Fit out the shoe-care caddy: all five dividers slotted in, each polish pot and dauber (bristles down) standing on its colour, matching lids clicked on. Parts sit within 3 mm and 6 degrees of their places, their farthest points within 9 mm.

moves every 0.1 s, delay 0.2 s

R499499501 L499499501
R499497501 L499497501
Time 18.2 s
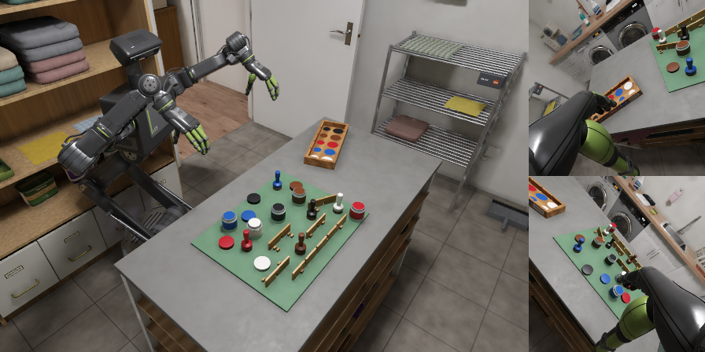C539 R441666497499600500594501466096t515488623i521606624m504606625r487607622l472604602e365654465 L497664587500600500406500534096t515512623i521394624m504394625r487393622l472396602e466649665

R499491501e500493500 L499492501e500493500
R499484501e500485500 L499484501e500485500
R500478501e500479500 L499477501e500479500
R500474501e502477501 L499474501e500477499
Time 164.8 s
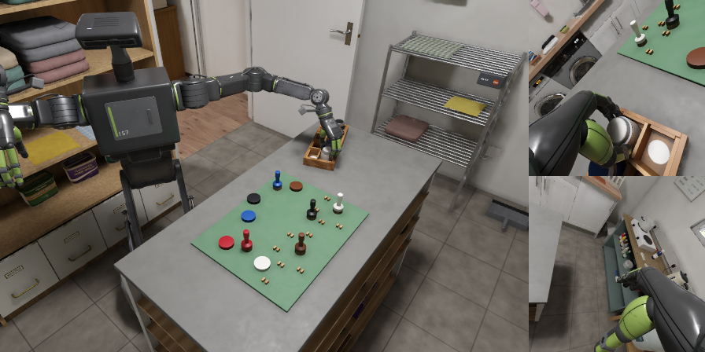C539 R353634424500600501534501406096t515488623i521606624m504606625r487607622l472604602e279622462 L567712556497600499445500584043t515483624i524425625m506425625r490457556l478458551e490657610

Lt501500500i500501500m500501500
Lt500502500i500498500m500498500
Lt499504500i500496500m500496500
Lt499509500i500490500m500490500r500501502l500501501
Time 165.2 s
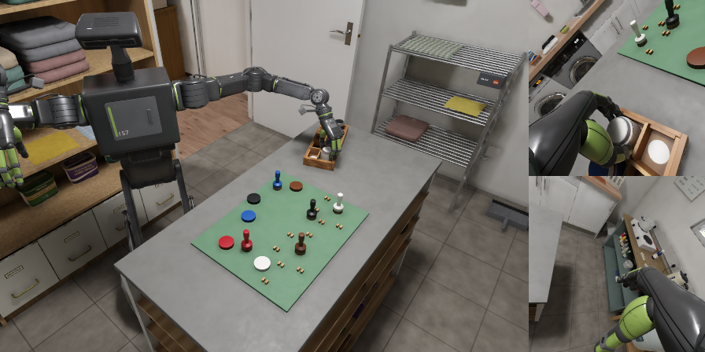C539 R353634424500600501534501406096t515488623i521606624m504606625r487607622l472604602e279622462 L567712556498600499445500584046t516485624i525424626m506425625r490457556l478458551e490657610

Li499491500m500491500r500504503l501503503
Lt500504500i499495500m500495500r500501505l501502505
Lt500499500r500501504l500501503
Lr500499505l500500502
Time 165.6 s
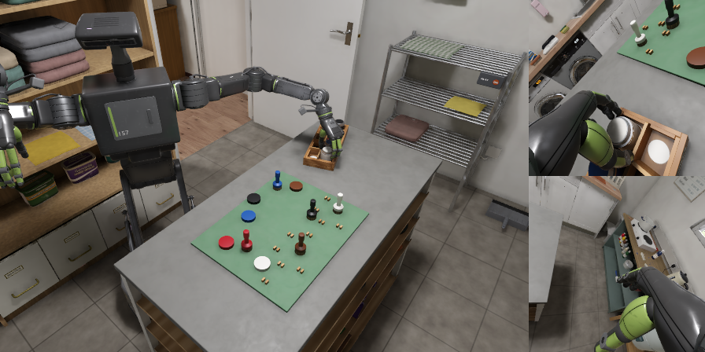C539 R353634424500600501534501406096t515488623i521606624m504606625r487607622l472604602e279622462 L567712556498600499445500584063t515493625i524415626m506415625r490459558l479460553e490657610

Lr500501505l500500502
L499498499
L499497499r500500502
L499493499r500500501l500500502
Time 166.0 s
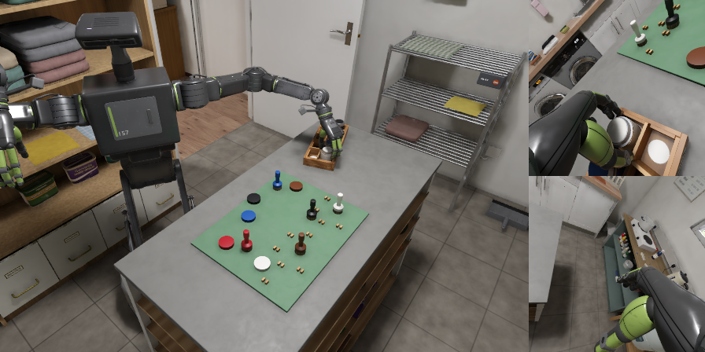C539 R353634424500600501534501406096t515488623i521606624m504606625r487607622l472604602e279622462 L567712556497600499445500584061t515491625i524415626m506415625r490460564l478461556e490657610

L499488500
L498479496
L496470489l501500501e501495500
L492470476
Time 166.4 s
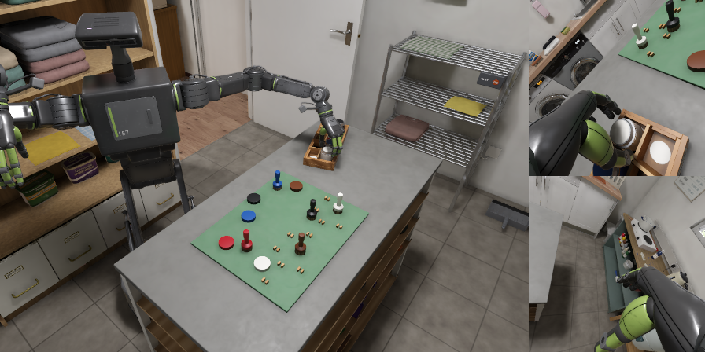C539 R353634424500600501534501406096t515488623i521606624m504606625r487607622l472604602e279622462 L567708556498600499445500584061t515491625i524415626m506415625r490460566l478461558e490657610

L488478462
L486488453
L485495450500500499500
L484498449
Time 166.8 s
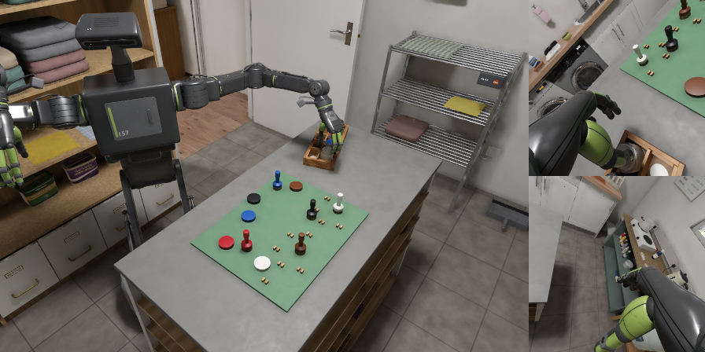C539 R353634424500600501534501406096t515488623i521606624m504606625r487607622l472604602e280623462 L563698543498600499445500584061t515491625i524415626m506415625r490460566l479461559e492654609

L484499450
L485499450e517498480
L484499450500500499500
L485498451
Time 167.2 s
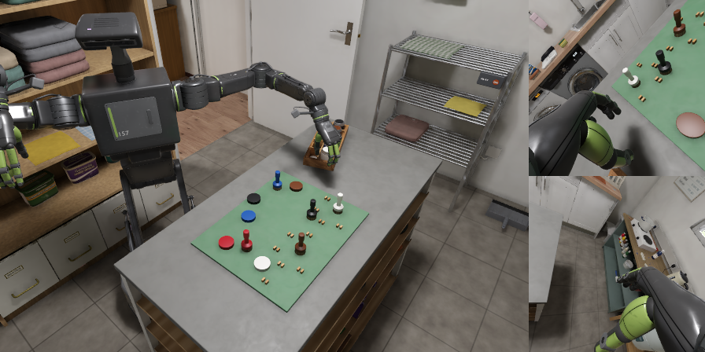C539 R353634424500600501534501406096t515488623i521606624m504606625r487607622l472604602e280622462 L557697522498600499445500584061t515491625i524415626m506415625r490460566l479461559e498650604

L484499451
L484499451500499499500
L484500451
L485501453
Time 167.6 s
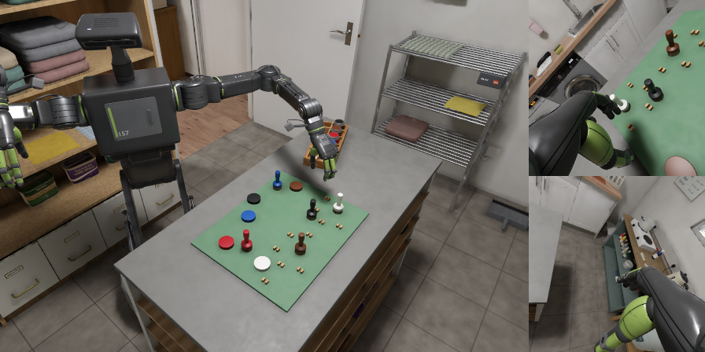C539 R353634424500600501534501406096t515488623i521606624m504606625r487607622l472604602e280622462 L550697500499600499445500584061t515491625i524415626m506415625r490460566l479461559e506648592

L487501457
L489501465
L491502474
L494502484
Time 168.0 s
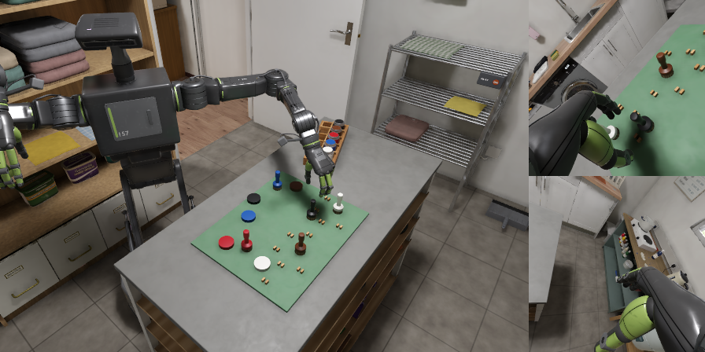C539 R353634423500600501534501406096t515488623i521606624m504606625r487607622l472604602e280622462 L544698480500600500445500583061t515491625i524415626m506415625r490460566l479461559e513646577

L496502492
hold
L499500500
hold
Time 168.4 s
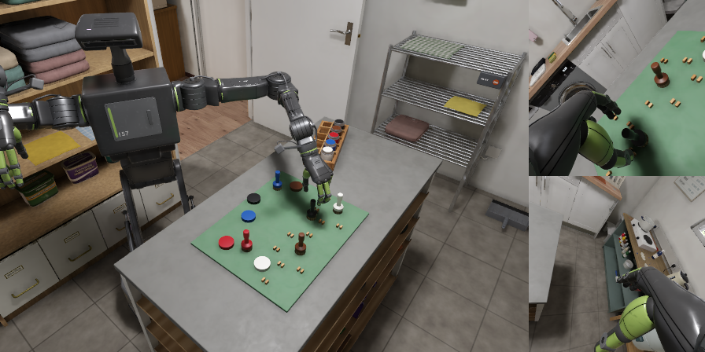C539 R353634423500600501534501406096t515488623i521606624m504606625r487607622l472604602e279623462 L542700473500600500444500583061t515491625i524415626m506415625r490460566l479461559e515646570

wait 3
L499498501
L499498502
hold
L499498502
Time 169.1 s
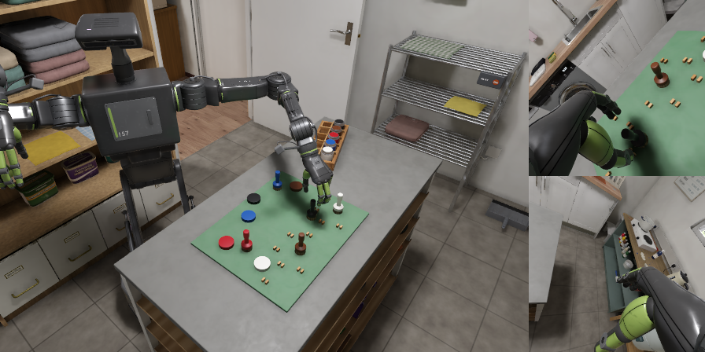C539 R353634423500600501534501406096t515488623i521606624m504606625r487607622l472604602e280623462 L542700473500600500445500583061t515491625i524415626m506415625r490460566l479461559e515646570

hold
hold
L499508500500500499500t500495500i500504500m500505500
L500517500500499499500
L500518501i500504500m500505500
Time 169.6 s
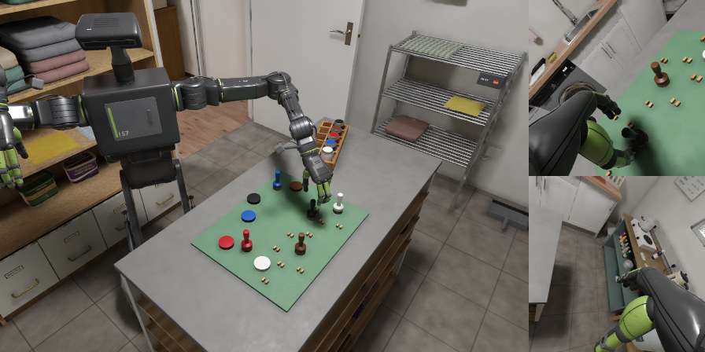C539 R353634423500600501534501406096t515488623i521606624m504606625r487607622l472604602e280623462 L542700474500600499445500583061t515491625i524415626m506415625r490460566l479461559e515646570

L499513501t500496500i500505500m500505500
L499506501t500496500i500505500m500505500
Lt500496500i500505500m500505500
Lt500496500i500506500m500505500
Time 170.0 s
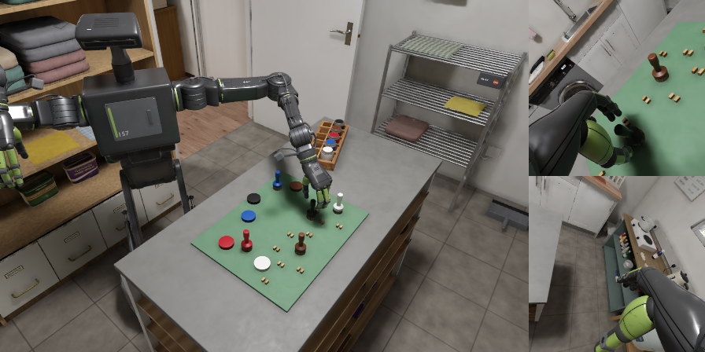C539 R353634423500600501534501406096t515488623i521606624m504606625r487607622l472604602e280623462 L542707474501600500444501583051t515486625i524420626m506421625r490460566l479461559e515647569

Lt500496500i500506500m500505500
Lt500496500i500506500m500505500
Lt500496500i500506500m500505500
Lt500495500i500506500m500505500
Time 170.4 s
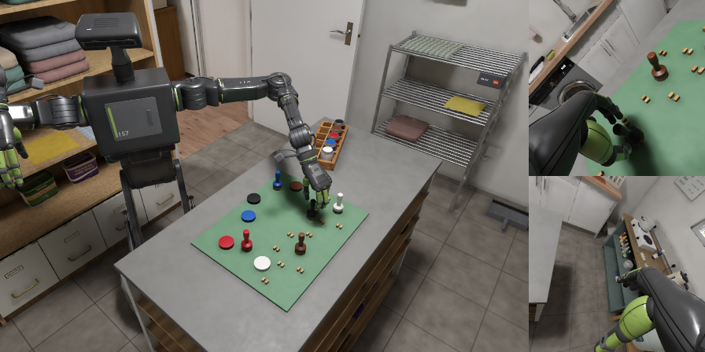C539 R353634424500600501534501406096t515488623i521606624m504606625r487607622l472604602e280623462 L542708474501600500444501583039t515482625i524427626m506427625r490460566l479461559e515647569

Lt500495500i500506500m500505500
Lt500495500i500506500m500505500
Lt500495500i500506500m500505500
Lt499495500i500506500m500505500
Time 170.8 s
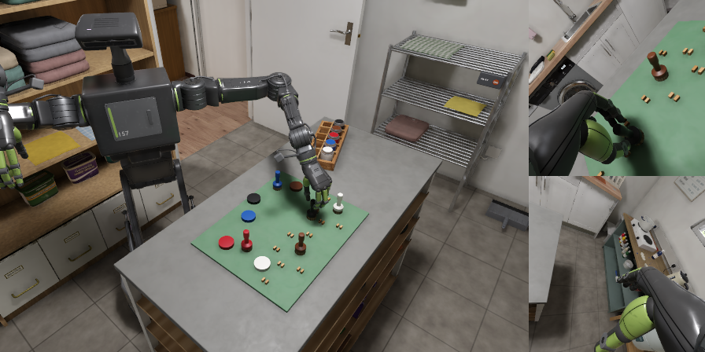C539 R353634423500600501534501406096t515488623i521606624m504606625r487607622l472604602e280623462 L542708474501600500444501583027t515476625i524434626m506434625r490460566l479461559e515647569

Lt499495500i500506500m500505500
Lt500495500i500506500m500505500
Lt500494500i500507500m500505500
Lt500499500i500501499m500505500
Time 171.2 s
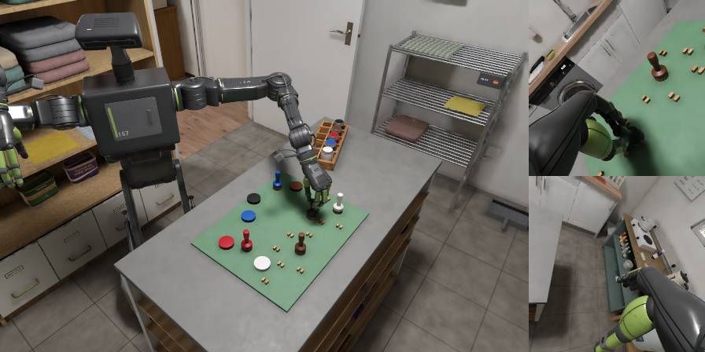C539 R353634423500600501534501406096t515488623i521606624m504606625r487607622l472604602e280623462 L542708474501600500444501583015t515471625i524441626m506440625r490460566l479461559e515647569

Lt501495498i499504498m500501499
L499497501t501490497i498505498m500503498r500500499l500500499
L499490501t502485496i498507498m499504498r500500497l500500497
L499480501t501489497i499506498m500504498
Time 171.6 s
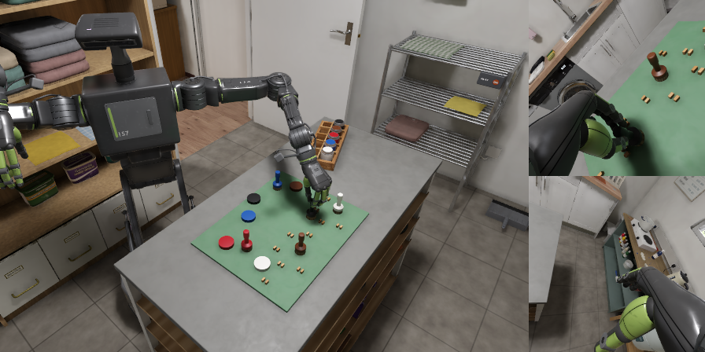C539 R353634423500600501534501406096t515488623i521606624m504606625r487607622l472604602e280623462 L542708474501600499444501583012t515470625i524444626m506443626r490460566l479461559e515647569

L500469505500499500500r500500497
L501462511500497500500i499507497r500500497l501499498
L504464525500492500500l501499498
L507471538500488500500r500500497l501499498
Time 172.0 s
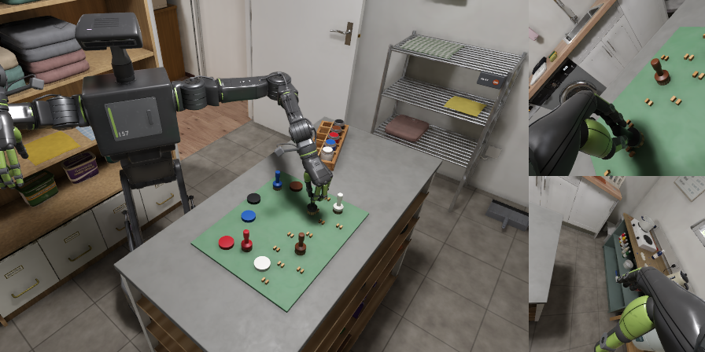C539 R353634423500600501534501406096t515488623i521606624m504606625r487607622l472604602e280623462 L542700474501600500443501582010t515468625i524444626m507443625r490460563l479461556e514646571

L510481546500485500500t502489497m499505498r500500497l500500498e487505532
Re500502499 L510490549500484500500t502487497i498507498l500500498e486508533
L510495551500484500500t502486496m499506497r500499497l500500498
L510497551500484500500i498508497l500499498
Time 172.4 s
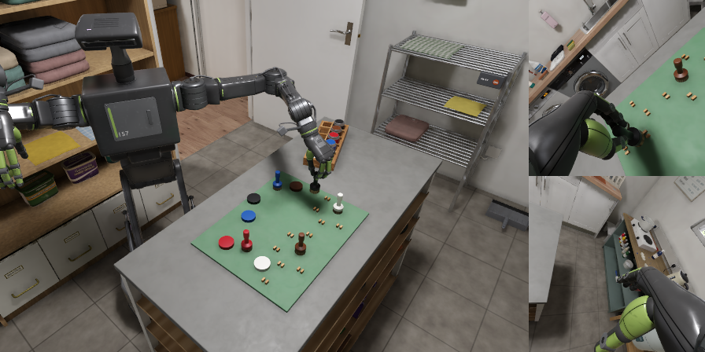C539 R353634424500600501534501406096t515488623i521606624m504606625r487607622l472604602e280623462 L546688489501600499431501572010t515469624i525444626m507443625r491460560l479460554e511646582

L511500551501483500500
L511499550501483500500r499499499
L510499551500483500500e480509525
L510499551500484500500
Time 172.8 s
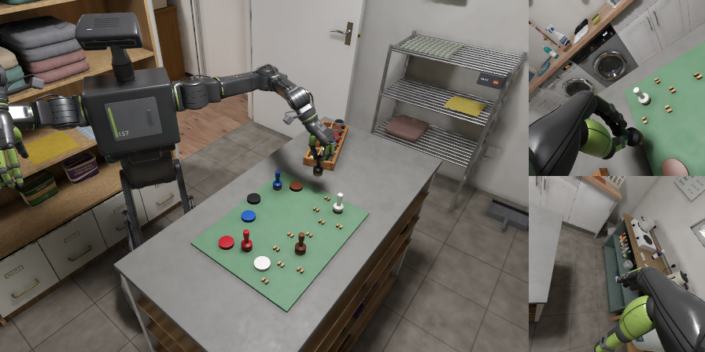C539 R353634424500600501534501406096t515488623i521606624m504606625r487607622l472604602e280623462 L551687511501600499415501552009t515468624i525445626m506443625r491459557l479459551e503649596

L510499550500484500500r500498499l500499500
L511499551501483500500
L511498550500483500500
L510498550500483500500e482503516
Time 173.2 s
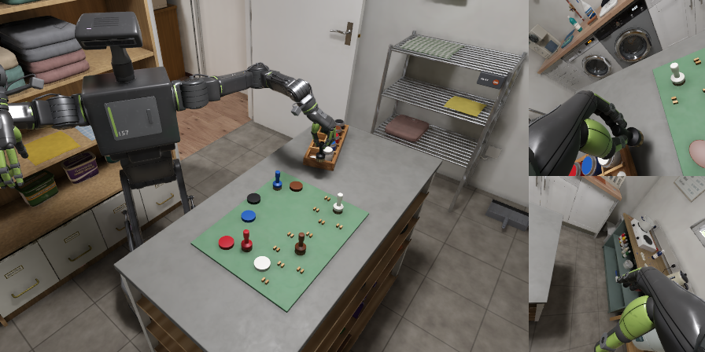C539 R353634424500600501534501406096t515488623i521606624m504606625r487607622l472604602e280623462 L556687533501600499404501529009t515468624i525445626m506443625r490458556l479459551e494652607

L510498550500484500500e484504513
L511499550501484500500e485505511
L511499550501483500500
L511499550500483500500
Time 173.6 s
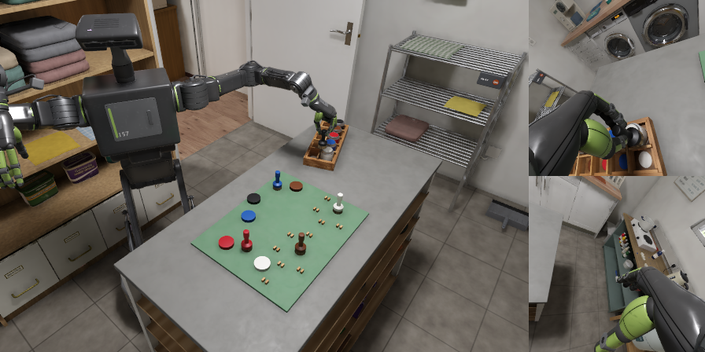C539 R353634424500600501534501406096t515488623i521606624m504606625r487607622l472604602e280623462 L561687555501600499400501505009t515468624i525445626m506443625r490457556l478458551e486654614

L510499550500484500500
L510499550500484500500
L510499550501483500500
L511500549501483500500e498502501
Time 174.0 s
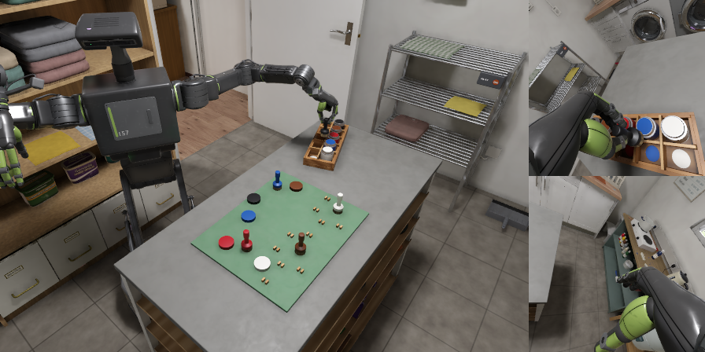C539 R353634424500600501534501406096t515488623i521606624m504606625r487607622l472604602e280623462 L567687578501600499402500479009t515468624i525445626m506443625r490457556l478458551e481654618

L511502549500484500500
L510504548500484500500
L509507544501485500500
L508510538501487499500
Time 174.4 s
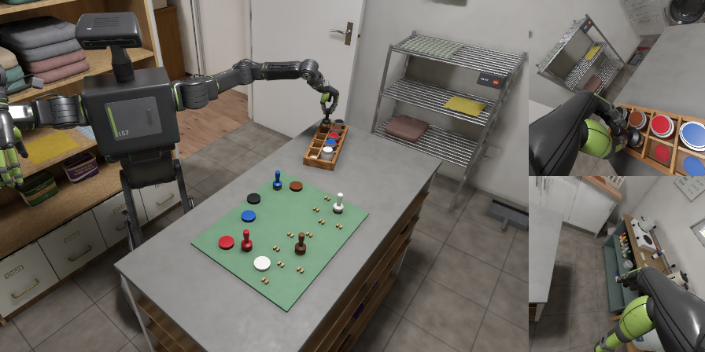C539 R353634424500600501534501406096t515488623i521606624m504606625r487607622l472604602e280623462 L572688600500600499410500456009t515468624i525445626m506443625r490457556l478458551e479654619

L506511527501491499500
L503512516501494500500
L501509507
L500505502500499499500
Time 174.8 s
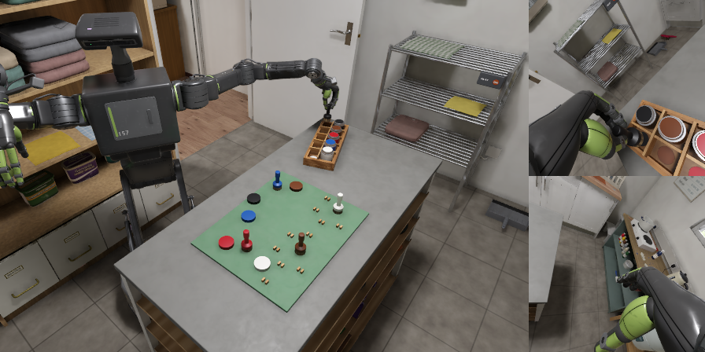C539 R353634424500600501534501406096t515488623i521606624m504606625r487607622l472604602e280623462 L576692617500600499421500439009t515468624i525445626m506443625r490457556l478458551e480654618

hold
hold
hold
hold
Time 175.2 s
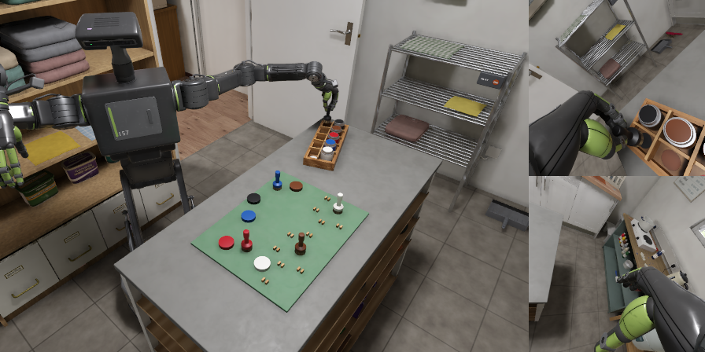C539 R353634424500600501534501406096t515488623i521606624m504606625r487607622l472604602e280623462 L576696619501600499422500437009t515468624i525445626m506443625r490457556l478458551e480655618

hold
L500499497
hold
L499498497
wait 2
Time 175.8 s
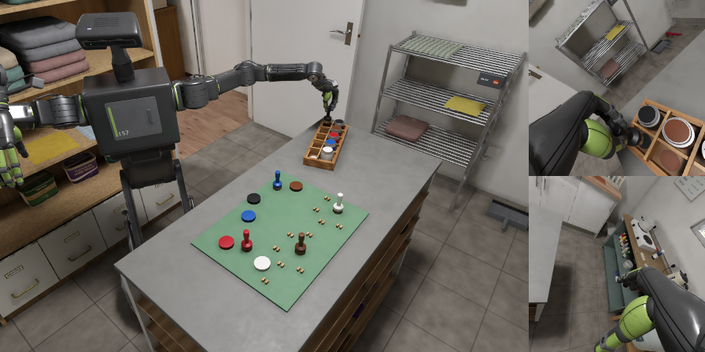C539 R353634424500600501534501406096t515488623i521606624m504606625r487607622l472604602e280623462 L576696619501600500422500437009t515468624i525445626m506443625r490457556l478458551e481655618

L500501499501500501500
L501505499
L501512498500500501500
L500517499
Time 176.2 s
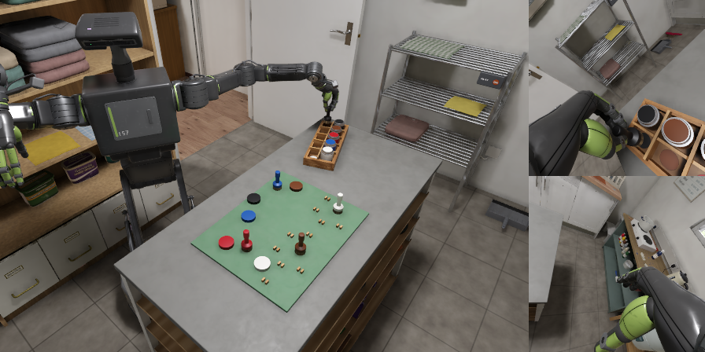C539 R353634424500600501534501406096t515488623i521606624m504606625r487607622l472604602e280623462 L576696619500600500422500437009t515468624i525445626m506443625r490457556l478458551e481655618

L499516499
L499513499
L499510499
L499508500
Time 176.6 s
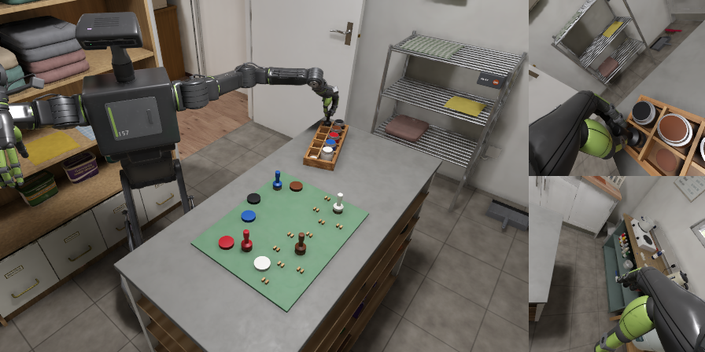C539 R353634424500600501534501406096t515488623i521606624m504606625r487607622l472604602e280623462 L577703618499600500422499437009t515468624i525445626m506443625r490457556l478458551e481657617

L499504499
hold
hold
hold
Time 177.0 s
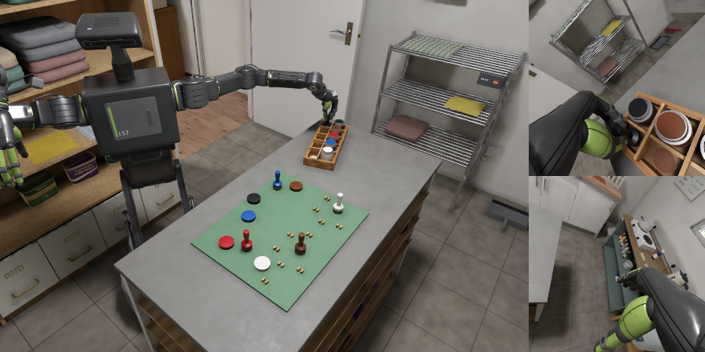C539 R353634424500600501534501406096t515488623i521606624m504606625r487607622l472604602e280623462 L577707618500600500422500437009t515468624i525445625m506443625r490457556l478458551e481658617

Lt501493498i499504499m500503499
Lt501500500i500500501m500501500
Lt500502500i500498500m500498500
Lt500504500i500496500m500496500
L500499499t500509500i501486499m500488500r500501502l500501501
Lt500514500i499481499m500484500r500504503l501502505
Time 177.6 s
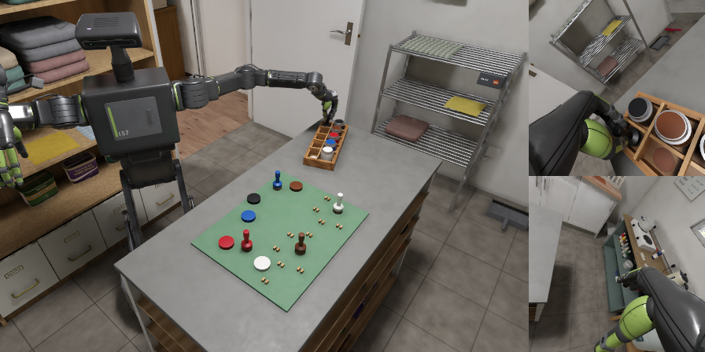C539 R353634424500600501534501406096t515488623i521606624m504606625r487607622l472604602e280623462 L577707618500600500422500437012t515470625i525444626m506442625r490457556l478458551e481658617

Lt500508499i499486499m500488500r500501505l500501503
Lt500503500r500501503l501502506
Li500499500r500499505l500501504
hold
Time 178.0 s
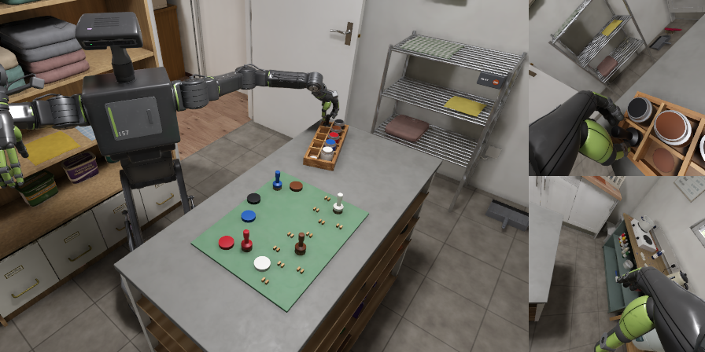C539 R353634424500600501534501406096t515488623i521606624m504606625r487607622l472604602e280623462 L577707618499600500422499437039t515481625i524427625m506427625r490460559l479460554e481658617

Lt500499500r500499503l500500502
Lr500500502
L499498499
L499497499
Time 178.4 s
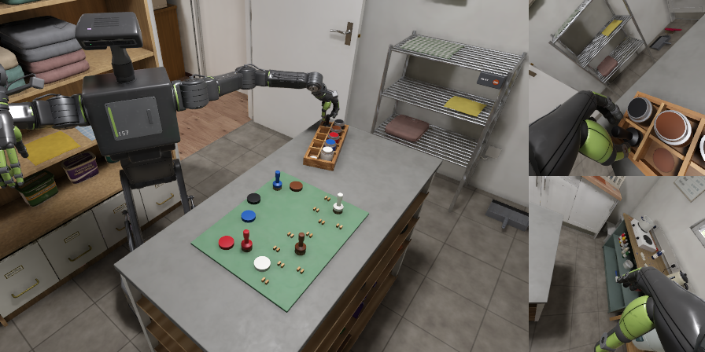C539 R353634424500600501534501406096t515488623i521606624m504606625r487607622l472604602e280623462 L577707618499600500422499437039t515480625i524426625m506426625r490459564l478461559e481658617

L499493499r500501501
L499487499
L498479495
L497470488500502500500
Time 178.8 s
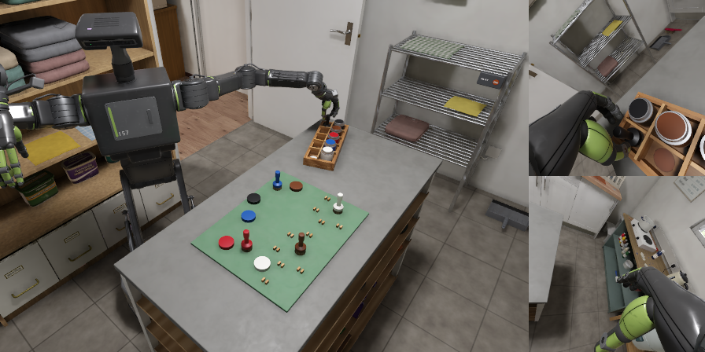C539 R353634424500600501534501406096t515488623i521606624m504606625r487607622l472604602e280623462 L577705618499600500422499437039t515480625i524426625m506426625r490459565l478461559e481658617

L494472476500505500500
L490485460500507500500
L487495451500509500500e498503501
L487498448500510500500e501504499
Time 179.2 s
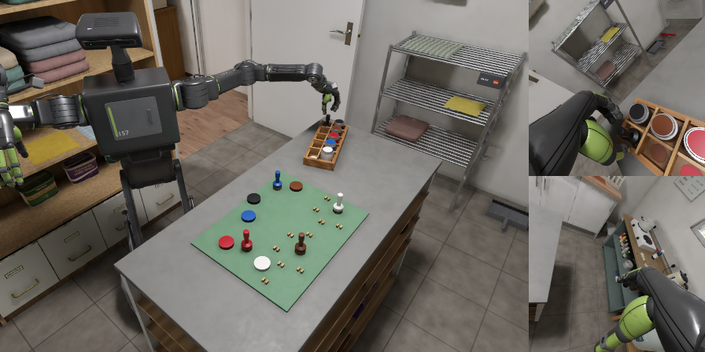C539 R353634424500600501534501406096t515488623i521606624m504606625r487607622l472604602e280623462 L575695611500600500419500441039t515480625i524426625m506426625r490460566l478461559e481654618

L487499448500510500500e504504497
L487499448500510501500
L487499448500510501500
L487499448500510500500
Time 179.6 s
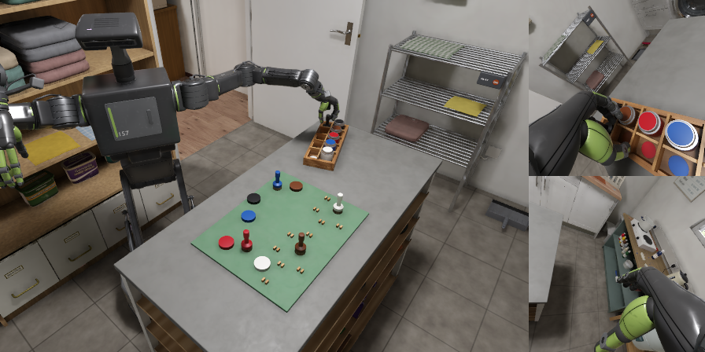C539 R353634424500600501534501406096t515488623i521606624m504606625r487607622l472604602e280623462 L569694589500600500412500453039t515480625i524426625m506426625r490460566l478461559e481655618

L486499449499510500500
L486499449499510500500
L487499449500510500500e517500486
L487499448500510500500
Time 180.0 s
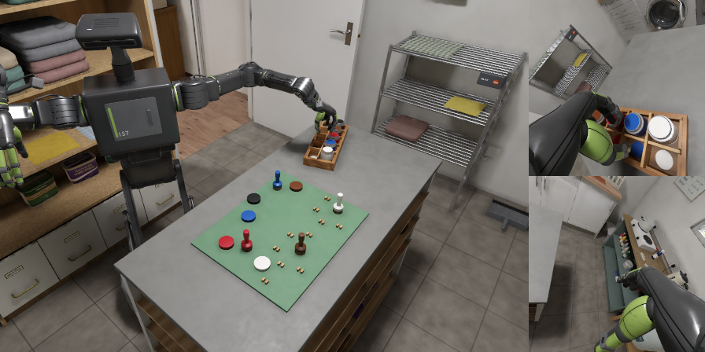C539 R353634424500600501534501406096t515488623i521606624m504606625r487607622l472604602e280623462 L563694567500600500406500467039t515480625i524426625m506426625r490460566l478461559e485654615

L487499448500510501500
L487499449500510501500
L487499449499510500500
L487499450499510500500
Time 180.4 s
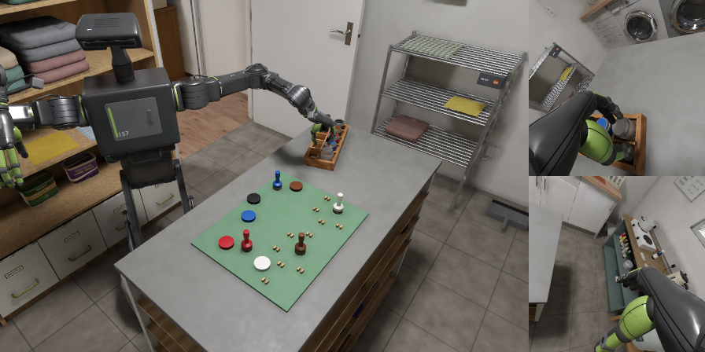C539 R353634424500600501534501406096t515488623i521606624m504606625r487607622l472604602e280623462 L557694544500600501402500482039t515480625i524426625m506426625r490460566l478461559e493653608

L487499449500510500500
L487499449500510500500
L487499449499510500500
L487499450499510500500
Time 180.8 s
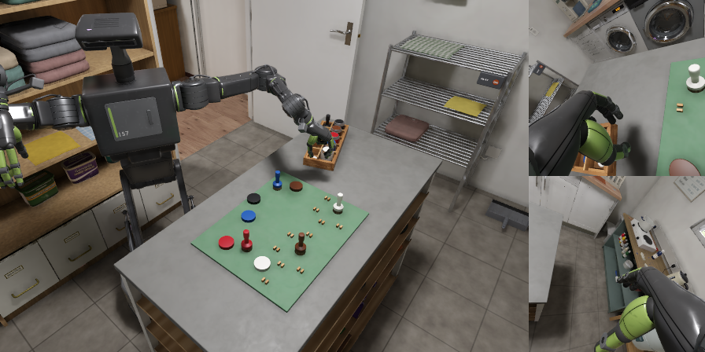C539 R353634424500600501534501406096t515488623i521606624m504606625r487607622l472604602e280623462 L552695522500600501400500497039t515480625i524426625m506426625r490460566l478461559e503650597

L486499450500510500500
L486499450500509500500
L487498450499509500500
L487498449499510499500
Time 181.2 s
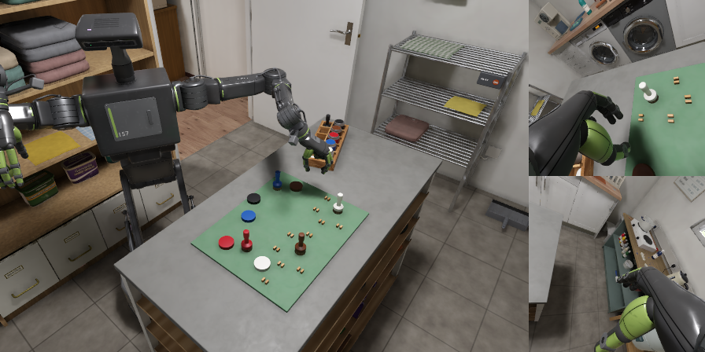C539 R353634424500600501534501406096t515488623i521606624m504606625r487607622l472604602e280623462 L546695500500600501401500512039t515480625i524426625m506426625r490460566l478461559e511647582

L486499450500510499500e508493459
Re499498501 L486499451500510500500e506491459
L487498450499510500500e503491459
L487499451499510500500e501494457
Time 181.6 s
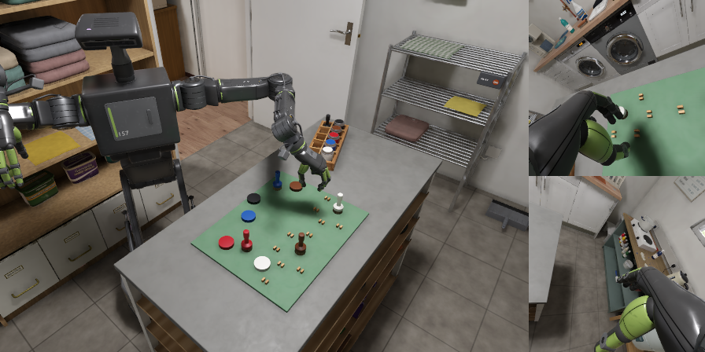C539 R353634423500600501534501406096t515488623i521606624m504606625r487607622l472604602e280623462 L540695477500600501404500526039t515480625i524426625m506426625r490460566l478461559e516645564

L486499451499510500500
L486501451499510500500
L487503453500509499500
L489505457500508499500
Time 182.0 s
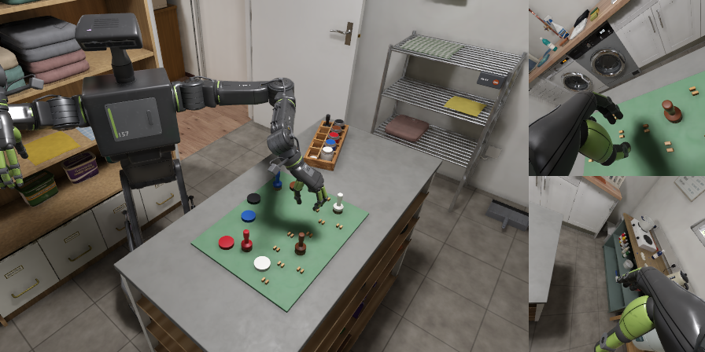C539 R353634423500600501534501406096t515488623i521606624m504606625r487607622l472604602e280623462 L534695455500600500409500541039t515480625i524426625m506426625r490460566l478461559e516642546

L491506465499507500500
L493507476499505500500
L495506486499503500500
L498505494
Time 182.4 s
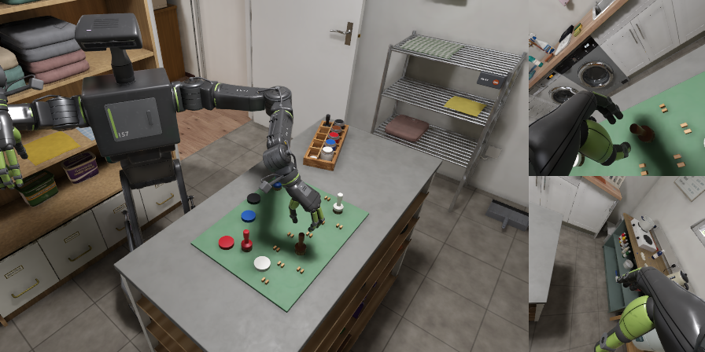C539 R353634423500600501534501406096t515488623i521606624m504606625r487607622l472604602e280623462 L530698437500600500414500551039t515480625i524426625m506426625r490460566l478461559e513642529

L500503499
hold
L499499501
hold
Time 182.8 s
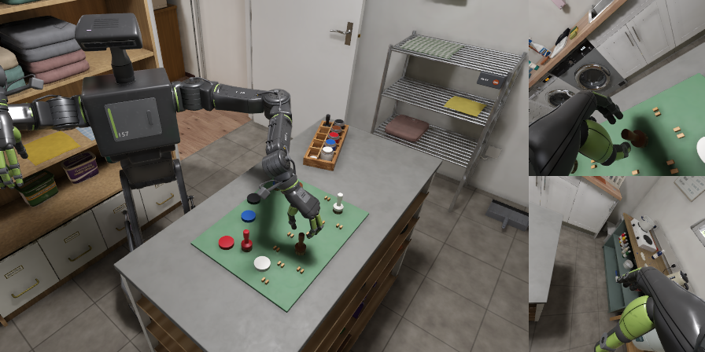C539 R353634424500600501534501406096t515488623i521606624m504606625r487607622l472604602e280623462 L529700435500600500415500553039t515480625i524426625m506426625r490460566l478461559e512643526

L499499501500501499500
hold
L500499501500500500500
L500503502t500495500i499504500m500504500
L500511503
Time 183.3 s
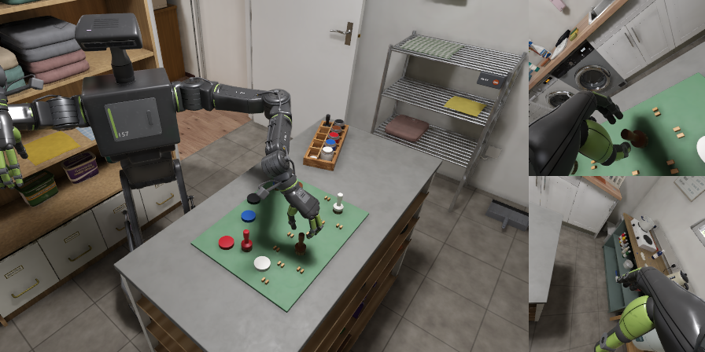C539 R353634423500600501534501406096t515488623i521606624m504606625r487607622l472604602e280623462 L529700435501600500415501553039t515480625i524426625m506426625r490460566l478461559e512643526

L500516503t500495500m500504500
L500514502t500495500i500504500m500504500
L499509501t500495500m500504500
L499503501t500495500i500503500m500504500
